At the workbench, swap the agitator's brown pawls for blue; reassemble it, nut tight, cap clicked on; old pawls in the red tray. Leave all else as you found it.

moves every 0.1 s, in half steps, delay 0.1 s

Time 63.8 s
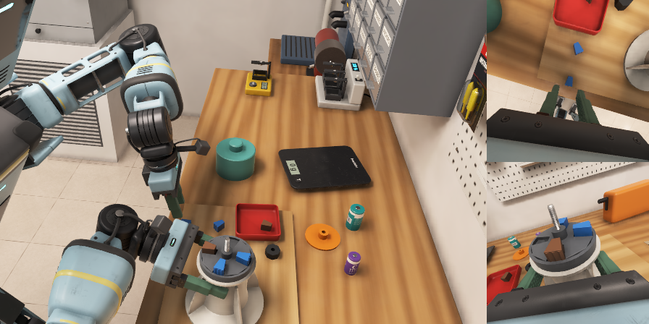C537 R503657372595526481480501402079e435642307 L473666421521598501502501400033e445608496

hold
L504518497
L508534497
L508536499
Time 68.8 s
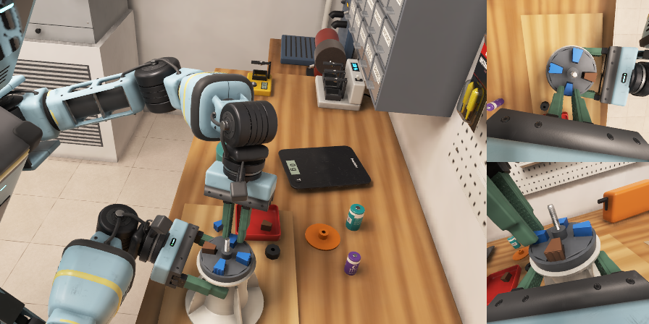C537 R503657372595526481480501402079e435642307 L503643382494598480405501531016e462609454

L500502498502500500514
hold
hold
hold
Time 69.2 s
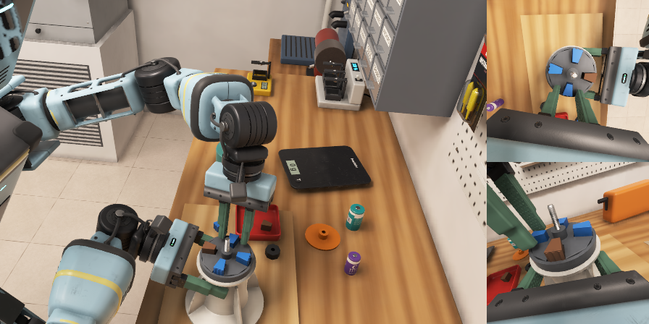C537 R503657372595526481480501402079e435642307 L503643382495598480405501531030e462608454

L500496502
L501480506500498502500
L501462508500492502500
L496460501505466505500
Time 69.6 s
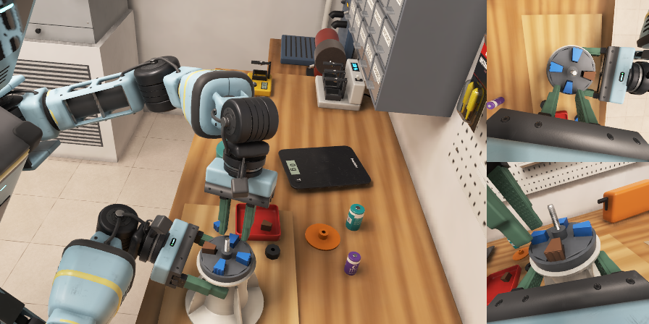C537 R503657372595526481480501402079e435642307 L503642383494598480405500530030e462608454

L489466496512438508503e489462484
L483474493516424509500
L480476491516420507500
L480482489514418508500
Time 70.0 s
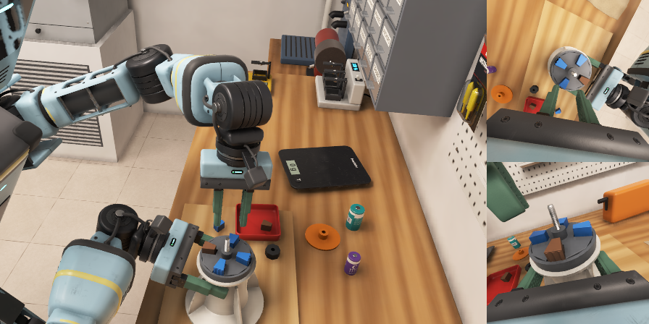C537 R503657372595526481480501402079e435642307 L501634382496599485401495491033e460601451

L480486487513418506500
L478488488513418504500
L475490486513420502500
L475496486512422500500e486472480
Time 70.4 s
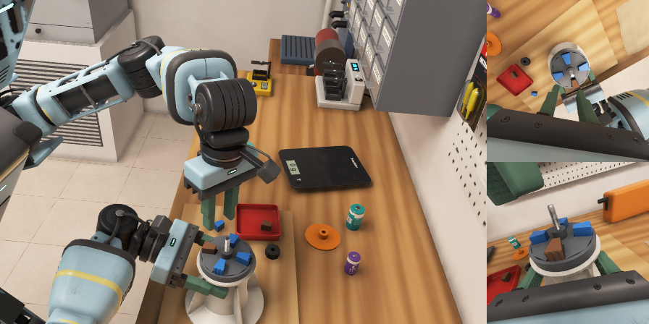C537 R503657372595526481480501402079e435642307 L495630379499600494430495429033e458595447

L477504486510428498500e487476484
L484516491506452499500e495490493
L493528497502476500500
L500520500
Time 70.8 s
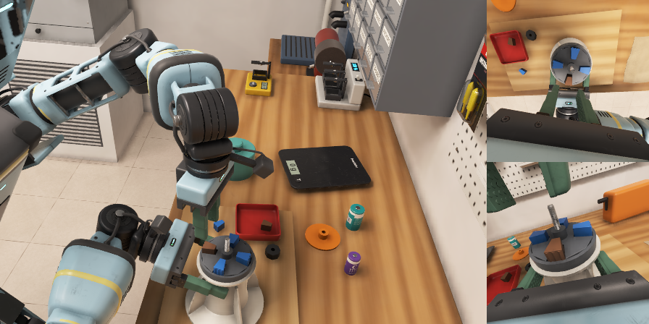C537 R503657372595526481480501402079e435642307 L491632376501600500467500406033e456591443

L500506500500498500500
L500500500
hold
L502502500
L500516500
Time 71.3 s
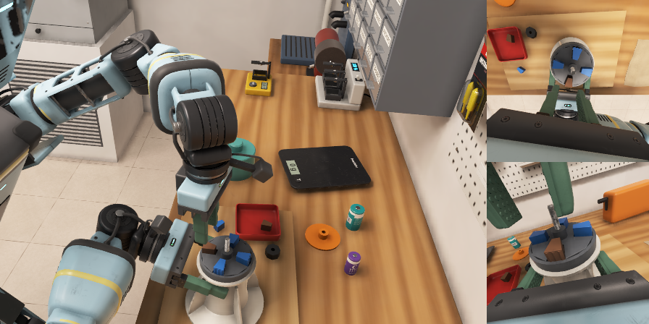C537 R503657372595526481480501402079e435642307 L491634376501600500469500405033e456591444

L500532498
L500536498
L500532498
L498526500
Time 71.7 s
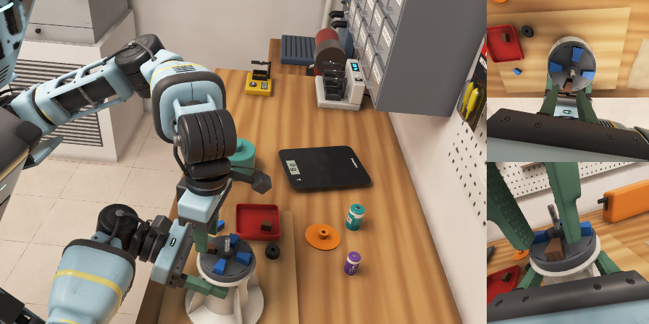C537 R503657372595526481480501402079e435642307 L491640376501600500469500405033e457594445

L500520500
L500512500
hold
hold
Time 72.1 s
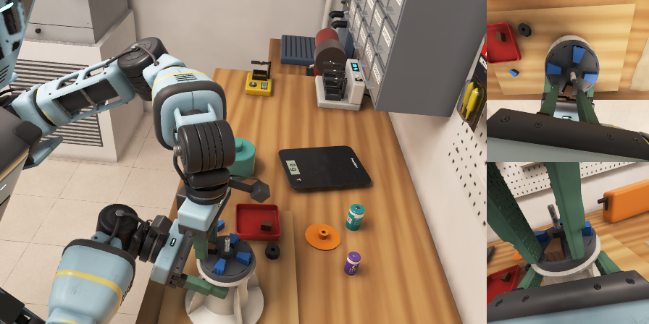C537 R503657372595526481480501402079e435642307 L491644376501600500469500405033e458596445

L500500500500500500467
hold
hold
hold
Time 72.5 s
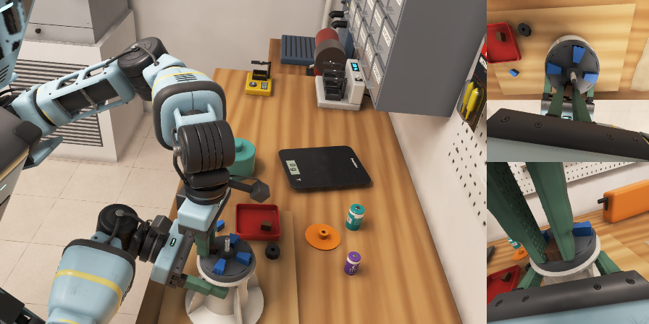C537 R503657372595526481480501402079e435642307 L491644376501600500469500405017e458596445

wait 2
L500482502
L503464506500498500500
L513458526500494500500
L523468553500488500500
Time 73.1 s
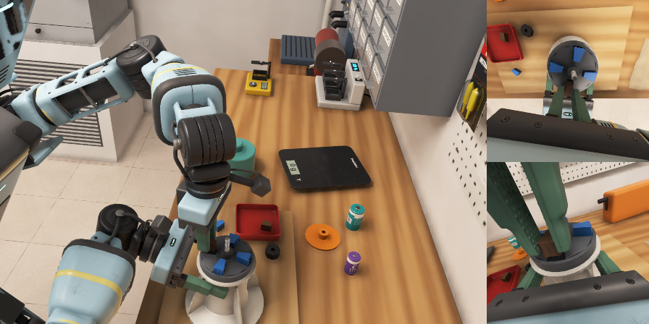C537 R503657372595526481480501402079e435642307 L491640377501600500469500405016e457594445

L533490575500484500500
L537518587500482500500
L538536589500480500500e497516567
L537546587502480500500e496518562
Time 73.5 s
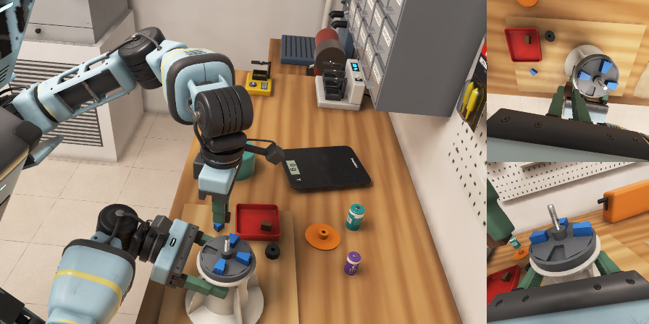C537 R503657372595526481480501402079e435642307 L498638391501600500480500402016e457594456

L534552581502480500500e498526557
L534558577500478500500e497528553
L533564573500478500500
L530570570502480500500
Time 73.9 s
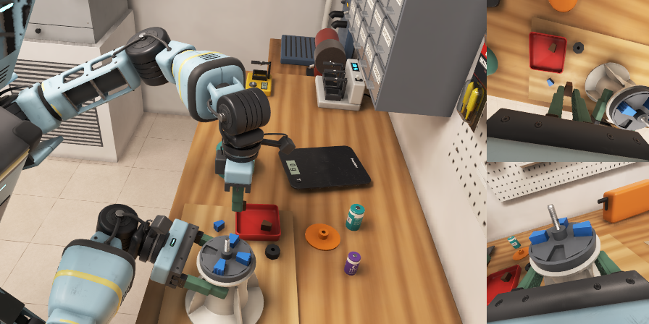C537 R503657372595526481480501402079e435642307 L505649410501600500496500400016e456600469

L524574559500484498500
L518574546500486498500
L511564529500490500500
L506552511500494500500
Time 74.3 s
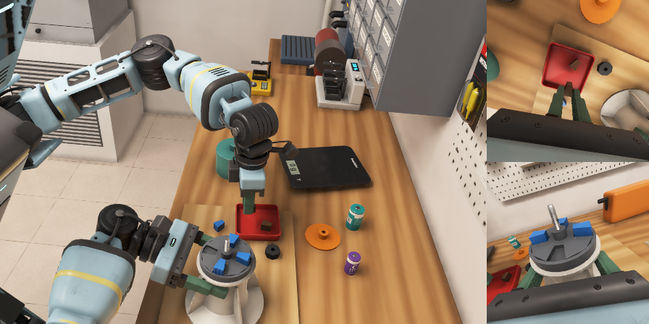C537 R503657372595526481480501402079e435642307 L511665423501600501509500400016e456607477

L502542502
L500534500500500500510
L498520500
hold
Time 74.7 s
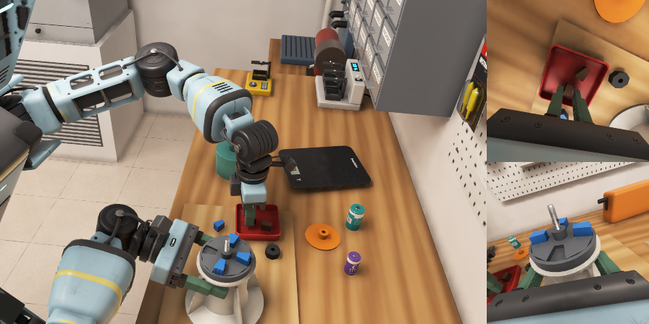C537 R503657372595526481480501402079e435642307 L512675424501600501512501401026e457612478

hold
hold
hold
L500478500
L496454499500496500506
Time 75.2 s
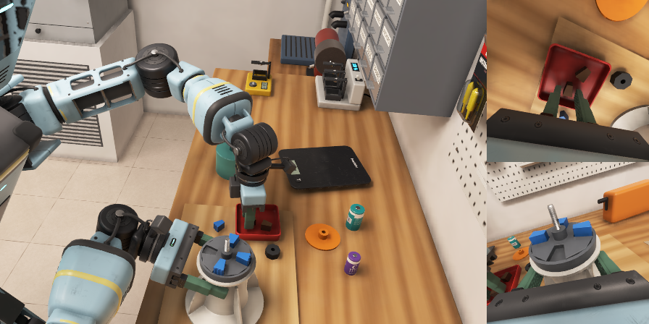C537 R503657372595526481480501402079e435642307 L511675424501600501512501401026e457612478

L475440494500474500500e485464509
L447440489500448500504e478456516
L426458484500436500500
L422484483500436502500
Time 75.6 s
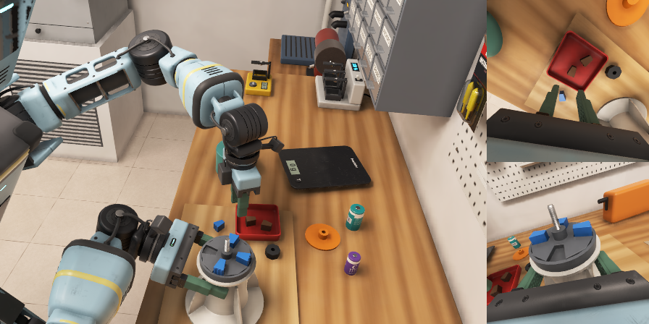C537 R503657372595526481480501402079e435642307 L504663422501600501537500407034e454605480

L447512489498456502500
L477530496498478500500
L494526499
hold
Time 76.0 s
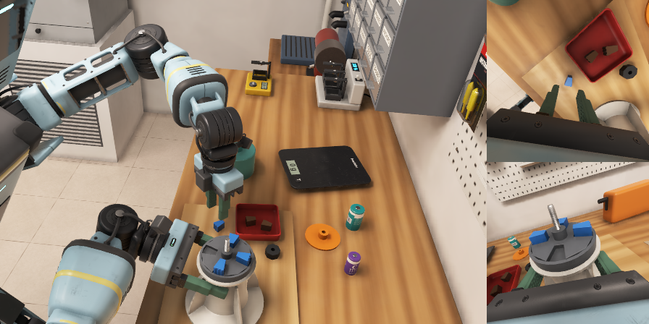C537 R503657372595526481480501402079e435643307 L494666420501600500561499421034e451604484

hold
hold
L500484500
L500472500
L498482498
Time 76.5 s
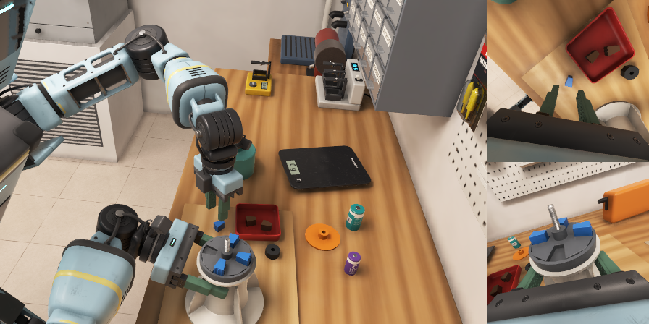C537 R503657372595526481480501402079e435642307 L494665420501600500561500421034e451604484

L495500497
L498516498
L500524500500502500500
L500518500
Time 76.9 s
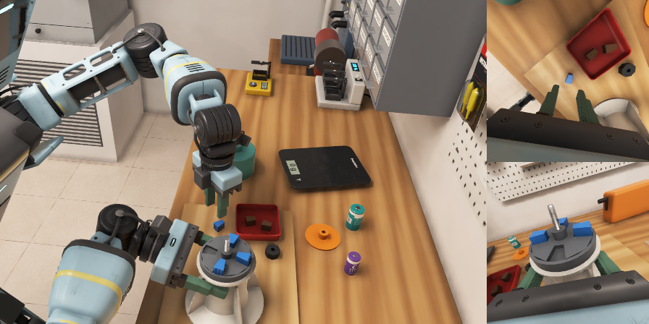C537 R503657372595526481480501402079e435642307 L493664420501600500561499421034e451603484

hold
hold
hold
L500484500
L500472500
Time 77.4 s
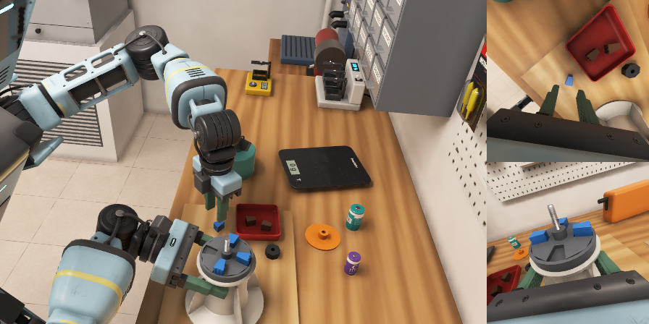C537 R503657372595526481480501402079e435642307 L493666420501600500561499420034e452604484

hold
L500500500
L500516500
L500524500e504504497
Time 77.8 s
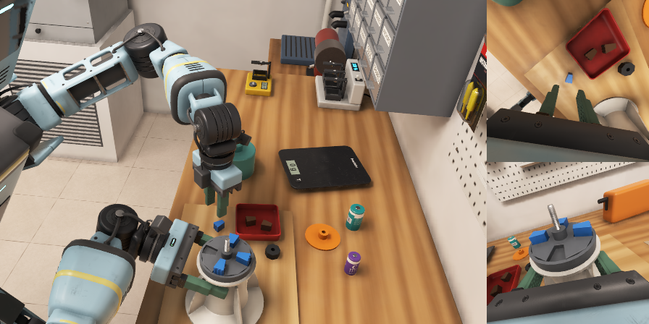C537 R503657372595526481480501402079e435642307 L493663420501600500560499420034e451603484

L500518500e501496496
Le502500498
hold
hold
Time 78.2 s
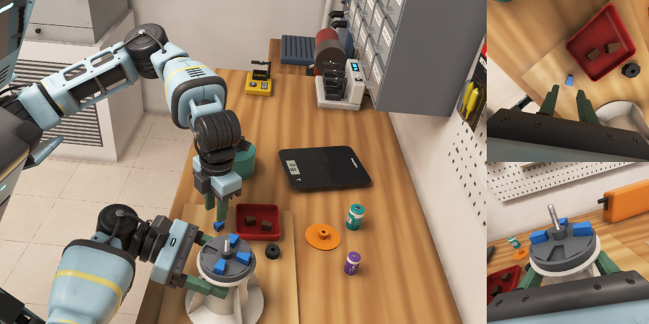C537 R503657372595526481480501402079e435642307 L493666420501600500561500420034e451604484

L500484502
L500472502
hold
L500500500
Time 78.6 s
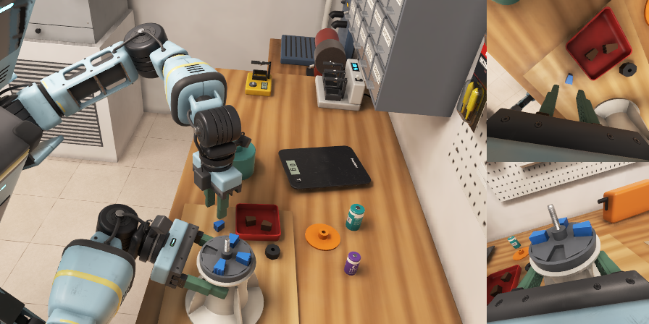C537 R503657372595526481480501402079e435642307 L493663420501600500561499420034e451603484

L500516498
L500524500
L500518500
hold
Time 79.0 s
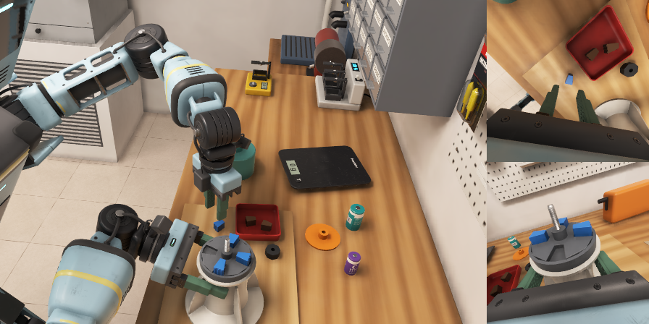C537 R503657372595526481480501402079e435642307 L493666420501600500560500420034e451604484

hold
hold
L500484500
L502472500
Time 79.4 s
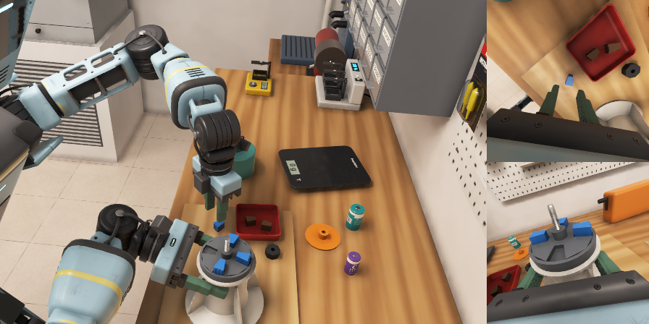C537 R503657372595526481480501402079e435642307 L493666420501600500561500420034e451604484

hold
L500500500
L500516500
L500524502
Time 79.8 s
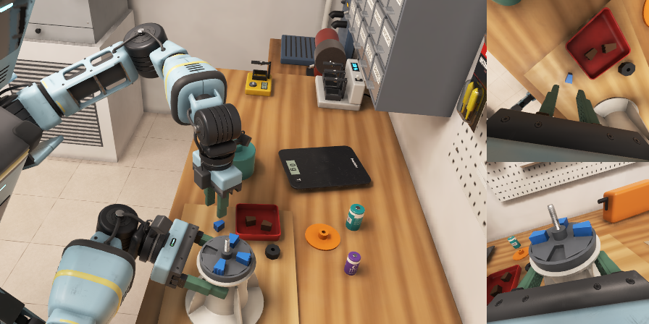C537 R503657372595526481480501402079e435642307 L493663420501600500560499420034e451603484

L500516502
L500506500
hold
hold
L502518500500498500500
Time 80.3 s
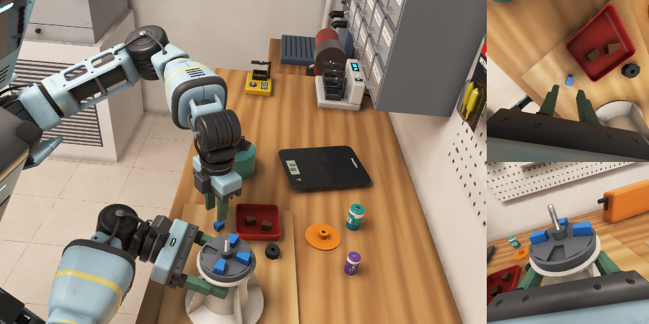C537 R503657372595526481480501402079e435642307 L493666420501600500561499420034e452605484

L502534500e505506495
L502536498
L502528498
L500526500
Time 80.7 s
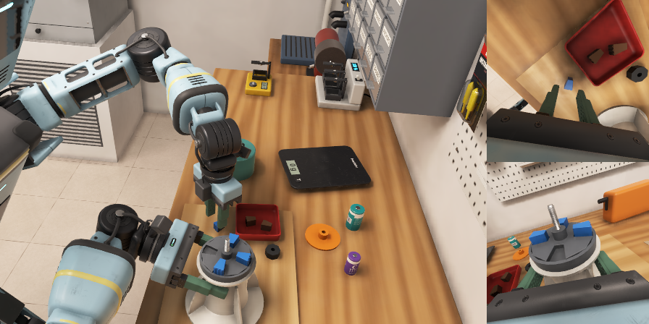C537 R503657372595526481480501402079e435642307 L494672420501600500561500421034e452606484

L500522502
L500512502
L500504500
hold
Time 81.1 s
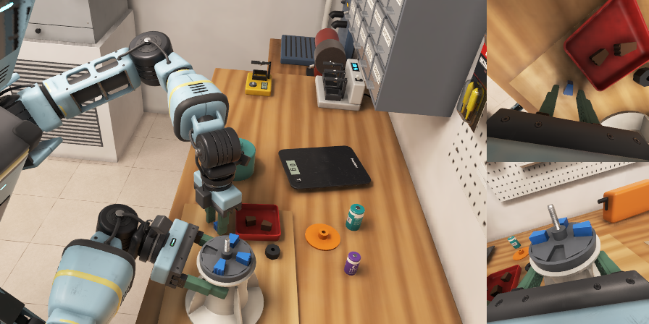C537 R503657372595526481480501402079e435642307 L494676420501600500561500421034e453608484

L500500500500500500466
hold
hold
hold
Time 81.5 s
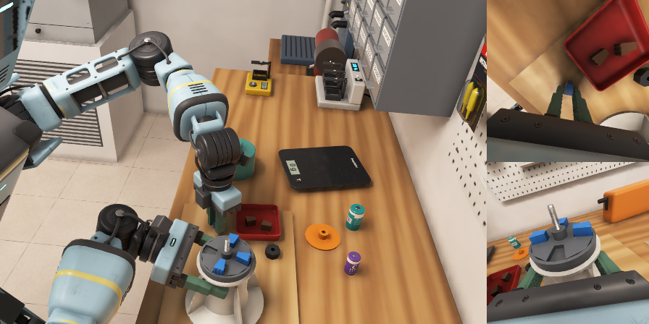C537 R503657372595526481480501402079e435642307 L494676420501600500561499421017e453608484

hold
hold
L502478500
L501454496500504502500
L499432484499516504500
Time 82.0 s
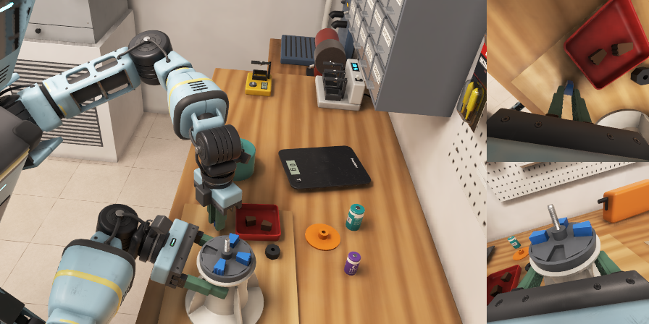C537 R503657372595526481480501402079e435642307 L494673420501600500561499421016e453607484

L497420470497528507500
L496416454495536509500
L494418442494542511500
L493424434496548511500e513470435
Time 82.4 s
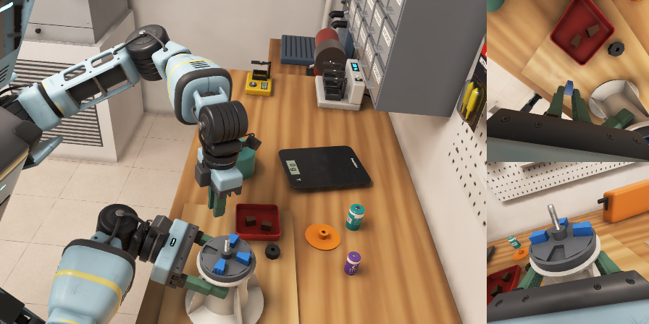C537 R503657372595526481480501402079e435642307 L493656412495600498542500409016e453602479

L494430428496550513500
L493434424498550513500
L493438422498550513500
L492446418500548512500
